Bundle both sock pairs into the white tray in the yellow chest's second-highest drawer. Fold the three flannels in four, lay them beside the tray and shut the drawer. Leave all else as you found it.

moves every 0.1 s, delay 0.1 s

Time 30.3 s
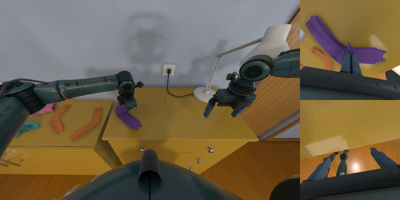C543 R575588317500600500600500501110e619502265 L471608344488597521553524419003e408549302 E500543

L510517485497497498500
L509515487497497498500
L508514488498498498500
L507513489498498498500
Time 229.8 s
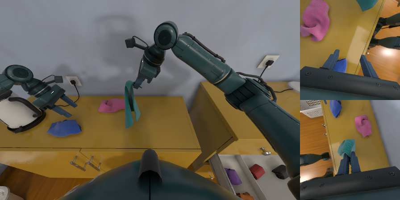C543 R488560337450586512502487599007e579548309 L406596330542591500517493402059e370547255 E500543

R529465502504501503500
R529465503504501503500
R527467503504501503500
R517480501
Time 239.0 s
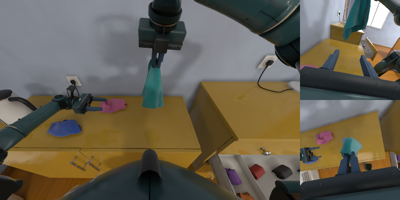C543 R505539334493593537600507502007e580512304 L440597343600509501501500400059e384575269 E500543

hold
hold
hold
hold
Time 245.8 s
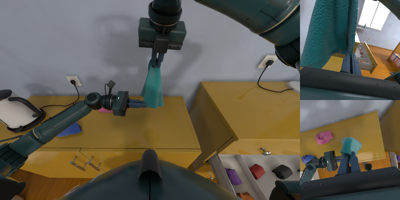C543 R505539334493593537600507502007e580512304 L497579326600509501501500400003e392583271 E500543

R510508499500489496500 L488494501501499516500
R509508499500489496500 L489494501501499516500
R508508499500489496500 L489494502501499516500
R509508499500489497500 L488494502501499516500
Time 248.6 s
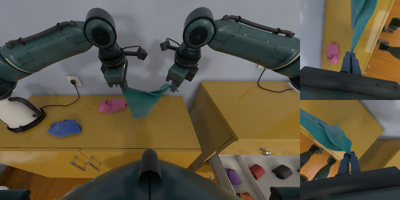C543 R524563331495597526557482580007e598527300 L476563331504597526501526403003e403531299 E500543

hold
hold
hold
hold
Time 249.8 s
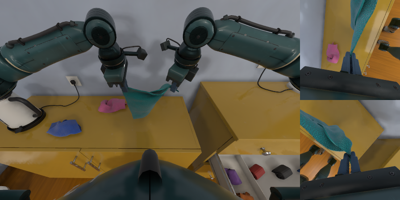C543 R524563331495597525560482578007e598527300 L476563331504597526501526403003e403531299 E500543

R501500500496516502500
R501500499496516502500 L499500500
R501500499497516502500 L499500500
R501500499497516502500 L498500500
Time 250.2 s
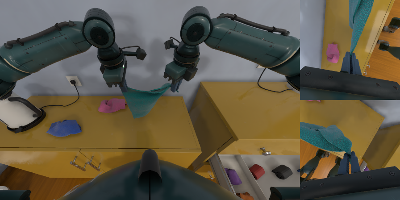C543 R525563331498598520577488563007e596527301 L476563331504597526501526403003e403531298 E500543

R501500499496516502500 L498500500
R501500499496517502500 L498500500
R501500499496517502500
R501500500496516502500e498496500 L499500500
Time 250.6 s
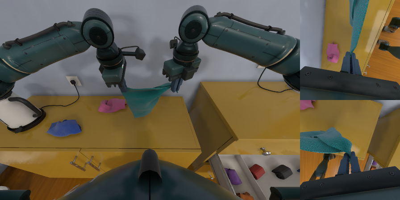C543 R525563330500599515590493543007e595527302 L475563331504597526501526403003e402531298 E500543

R501500499497516501500 L498500500
R501499499497516501500 L498499500500499500500
R501500499496516502500 L498499500
R502500500496516502500 L498500500
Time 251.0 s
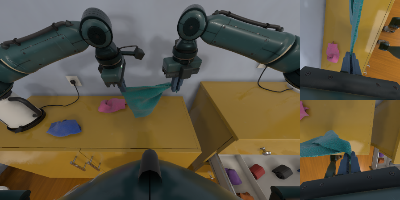C543 R525563330501599510598497521007e594525302 L475563331505597525501525403003e402531298 E500543

R502500500497515502500
R501500499498510501500 L498500500
hold
hold
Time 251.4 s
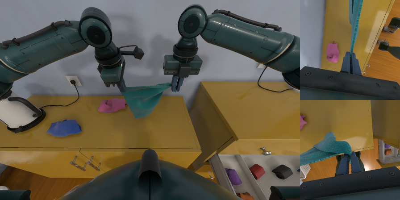C543 R525563330500600505600500501007e594526302 L474563331505597525502525403003e401531298 E500543

R502500501
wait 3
R500503501502494503500 L500497500
R499505502504488506500 L501494500501500502500
R499506502505485507500 L503491500501500503500
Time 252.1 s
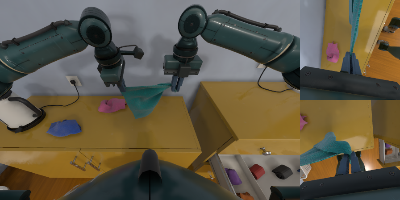C543 R525563330498600506600502504007e595526302 L474562331505597525502525403003e402531298 E500543

R498505502506485508500 L503491500501500503500
R496506501505485508500 L503492500501500502500e505488501
R496506501505485508500 L503492500502499502500e504486500
R496505501505485509500 L503491500502499502500e506485500
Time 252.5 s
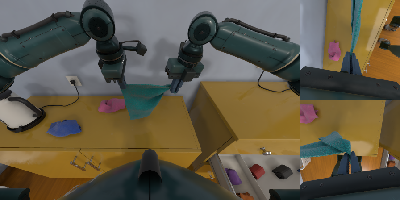C543 R524566331484598511596512526007e601531299 L475559331501596527501527404003e404527299 E500543

R496505500505485508500 L503492500501500502500e506487500
R496505501505485508500 L504492501501500502500e505489500
R495505501505485508500 L504492500501500502500
R496505500505485509500 L503491500501500502500
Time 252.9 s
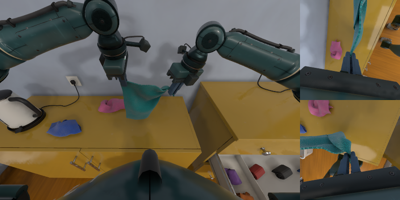C543 R522568331470594513586521547007e606536296 L477556331498596528501528404003e406522299 E500543

R496504500505485509500 L503491500501500502500e505488499
R495505500504485508500 L503491500502500502500e505485498
R495506500505485508500 L503492500e506486498
R494506500507487509500 L503493500501500501500e504487497
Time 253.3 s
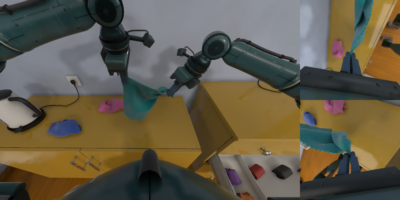C543 R520570331456589510570527566007e609542293 L478552331495595530500530405003e409517299 E500543

R493506501508489510500 L503493500501500501500e504487497
R491506501509490511500 L503492500501500501500e504487497
R491507501509491511500 L502493500501500501500e504488497
R491507501509491510500 L502494500501500502500
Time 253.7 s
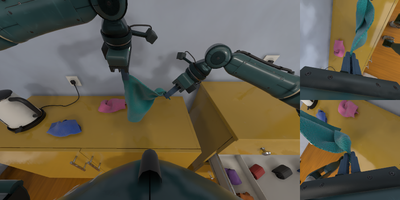C543 R517573331441580511553528580007e613548290 L479549331493595531500531405003e411512297 E500543

R491507501510490511500 L502494501
R491507501510490511500 L502493501501500501500
R491507501509490511500 L502493500502500501500
R491506501509491511500 L502493499
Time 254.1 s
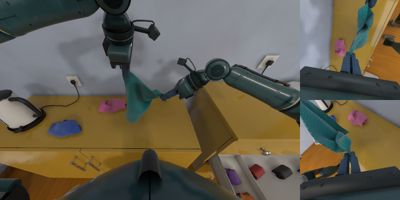C543 R513576331428568512537523590007e615555286 L480546331491594532499532405003e412509297 E500543

R492507501509491510500 L502493500501500502500
R492507500509490510500 L502493500e506492498
R491507500509490511500 L503494500501499501500e505489496
R491507499509490511500 L503493500502500501500e504488495
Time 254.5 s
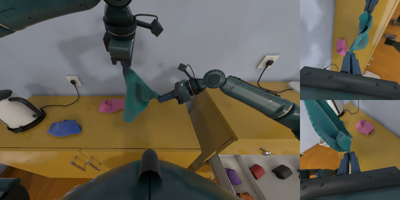C543 R509578332417554509521516597007e615562283 L481543331489594533498533406003e414507297 E500543

R491506499509490511500 L502493500e504489496
R492506500510491511500 L502494500501500501500e504492497
R493506499509491510500 L502494500501499501500
R496504499506494506500 L501496500
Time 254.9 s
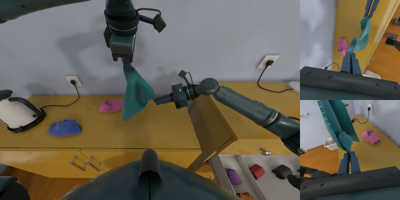C543 R506581332408539503505505600007e613571281 L482541331487593535498535406003e416502295 E500543

hold
hold
hold
R500500500
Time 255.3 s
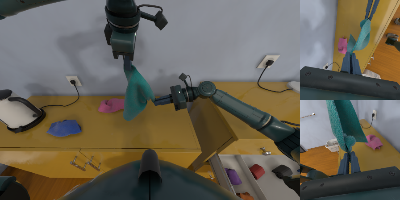C543 R505582331406534500500500600007e611574281 L482539331487593535499535406003e417501295 E500543

hold
R500500500500500500516
hold
hold
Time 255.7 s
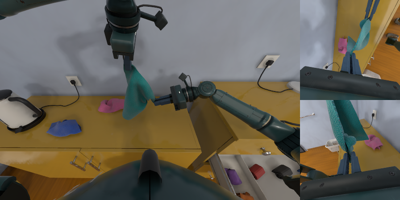C543 R505582331406534500500500600013e611574281 L482539331487593535499535406003e417501295 E500543

hold
R502501500500500500522
R507503500
R515505500500500502500
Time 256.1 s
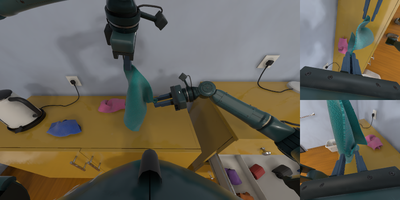C543 R505582331406534500500500600031e611574280 L482539331487593535499535406003e417501295 E500543

R525507499500500506500e511504482
R535510499500499510500e513507475
R543512499500499511500
R547514499500499511500
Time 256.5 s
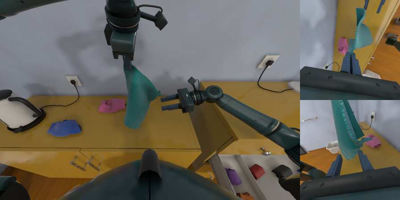C543 R515585331403526500500500600045e616576273 L482540331487593535499535406003e417502295 E500543

R547514499500500512500
R538511499500500510500
R520505500
R505501500
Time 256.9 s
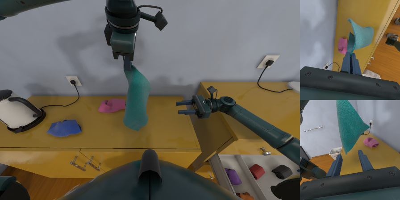C543 R534590331401510500500500600045e619580263 L482540331487593535499535406003e417502295 E500543

hold
hold
hold
hold
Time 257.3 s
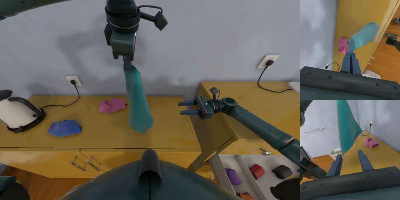C543 R535591331400509499499500600045e619580262 L482540331487593535499535406003e417502295 E500543

hold
hold
hold
hold
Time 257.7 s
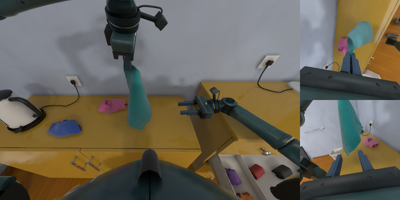C543 R535591331400510499499500600045e619580262 L482540331487593535499535406003e417502295 E500543

hold
hold
hold
hold
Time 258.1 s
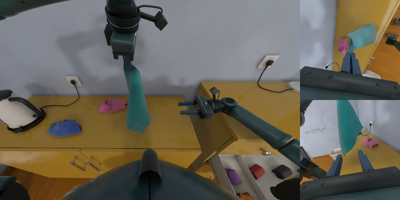C543 R535591331400510499499500600045e619580262 L482540331487593535499535406003e417502295 E500543

hold
hold
hold
hold
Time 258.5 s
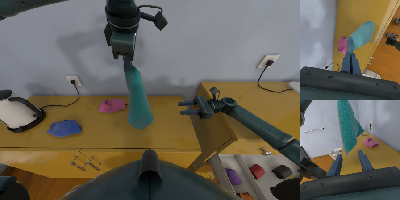C543 R535591331400510499499500600045e619580262 L482540331487593535499535406003e417502295 E500543

hold
hold
hold
hold
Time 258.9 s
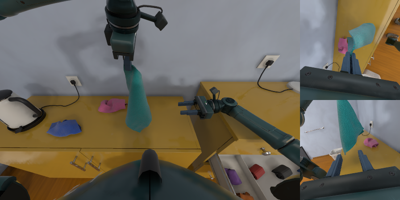C543 R535591331400510499499500600045e619580262 L482540331487593535499535406003e417502295 E500543

hold
hold
hold
hold
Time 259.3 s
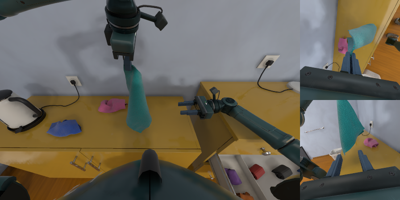C543 R535591331400510499499500600045e619580262 L482540331487593535499535406003e417502295 E500543

hold
hold
hold
hold
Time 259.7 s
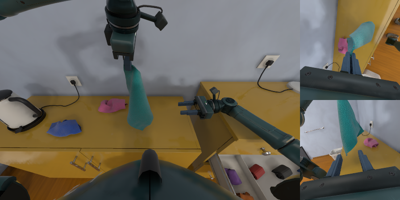C543 R535591331400510499499500600045e619580262 L482540331487593535499535406003e417502295 E500543

hold
hold
hold
hold
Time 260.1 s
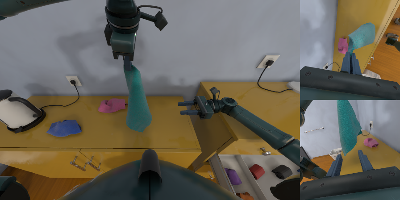C543 R535591331400510499499500600045e619580262 L482540331487593535499535406003e417502295 E500543

hold
hold
hold
hold
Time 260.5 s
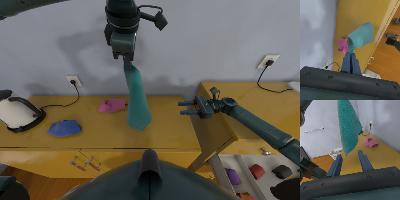C543 R535591331400510499499500600045e619580262 L482540331487593535499535406003e417502295 E500543

hold
hold
hold
hold
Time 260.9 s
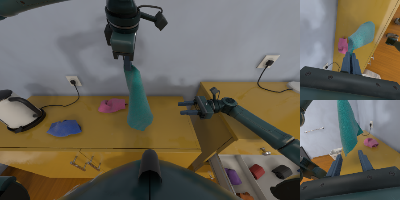C543 R535591331400510499499500600045e619580262 L482540331487593535499535406003e417502295 E500543

hold
hold
hold
hold
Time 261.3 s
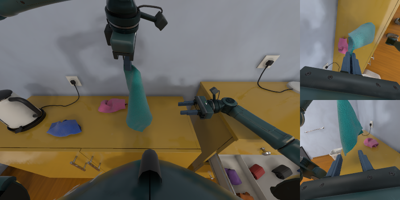C543 R535591331400510499499500600045e619580262 L482540331487593535499535406003e417502295 E500543

hold
hold
hold
hold
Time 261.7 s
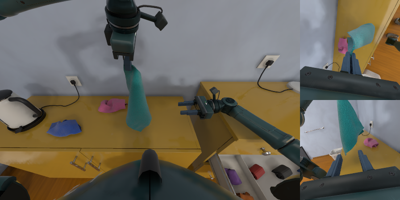C543 R535591331400510499499500600045e619580262 L482540331487593535499535406003e417502295 E500543

hold
hold
R498499500 L498499501500508500500
R497498500 L495499502500515500500
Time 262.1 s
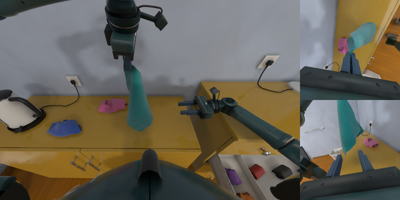C543 R535591331400510499499500600045e619580262 L482540331487593535499535406003e417502295 E500543

R496498500 L493499502501518500500
R496498500500500500497 L494499502501518500500
R496498500 L495498502500517500500
R496498500 L494499502500517500500
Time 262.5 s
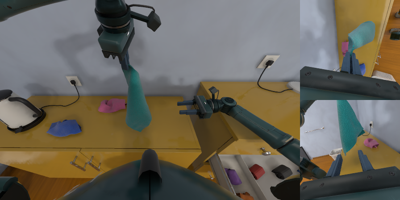C543 R534590331400509499499500600042e619580263 L480539332497593538474536410003e409506294 E500543

R496498500 L494500502500518500500
R496498500 L494499501500518500500
R496498501 L494499501500518501500
R496498500500500501497 L494498501500518500500e488506494
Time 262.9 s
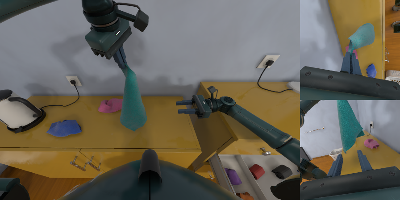C543 R532589331400510499499500600042e618580263 L478539332505593537454535418003e405509292 E500543

R496498500e500498503 L494499501500517500500
R496498500 L494499501500517500500
R497498500 L494499501501518500500
R496499500 L494499501500518500500
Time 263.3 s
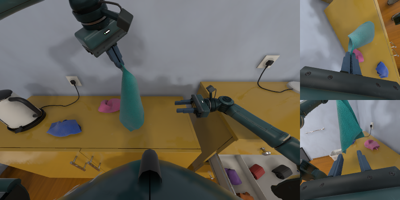C543 R530588331400509499499500600039e618580264 L475538333514593535435535433003e399512290 E500543

R496498500 L494499501500518500500
R496498500500499500497 L494499501500518500500
R496498500 L494499501500517500500
R496498500 L494498500500518500500
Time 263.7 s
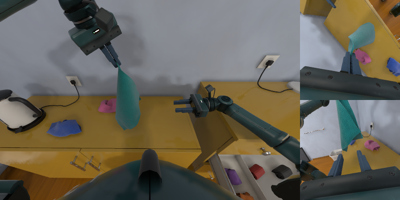C543 R529587331400509499499500600039e618580265 L473538333523593530419535452003e396516289 E500543

R496498500 L493499500501518500500
R496498500 L493499500501518500500
R496498500 L493499500500518500500
R497498500 L494499500500518500500e497503498
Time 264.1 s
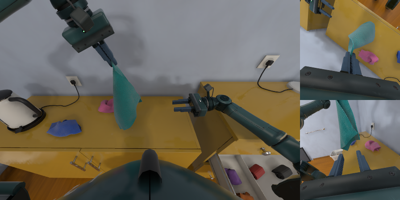C543 R527587331400509498498500600036e617580266 L470537333530593523410535475003e393520288 E500543

R497498500 L493499501500517500500
R496498500 L494498500500516500500
L496499500500511500500
hold
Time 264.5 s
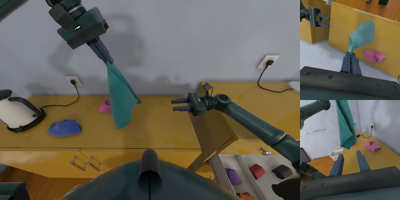C543 R525586331400509499499500600036e617580266 L467537333535593515407535498003e392521288 E500543

hold
hold
hold
hold
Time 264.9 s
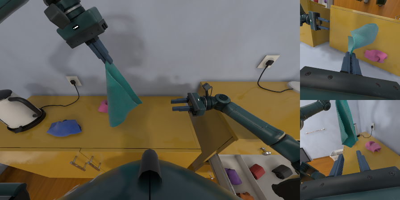C543 R525585331400509498498500600036e617580266 L467537333535593513406535502003e392521288 E500543

hold
hold
hold
hold
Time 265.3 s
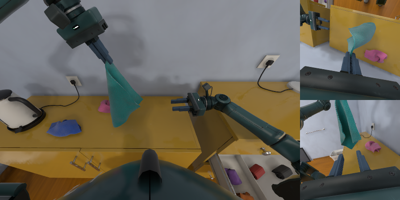C543 R525585331400509498498500600036e617580266 L467537333535593513406535502003e392521288 E500543

hold
hold
hold
hold
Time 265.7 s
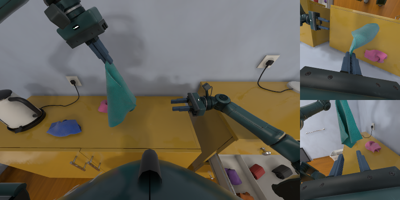C543 R525585331400509498498500600036e617580266 L467537333535593513406535502003e392521288 E500543

hold
hold
hold
hold
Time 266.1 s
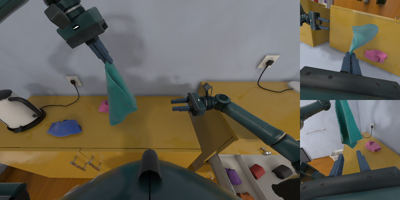C543 R525585331400509498498500600036e617580266 L467537333535593513406535502003e392521288 E500543

hold
hold
hold
hold
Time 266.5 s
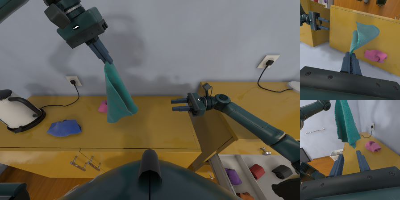C543 R525585331400509498498500600036e617580266 L467537333535593513406535502003e392521288 E500543

hold
hold
hold
hold
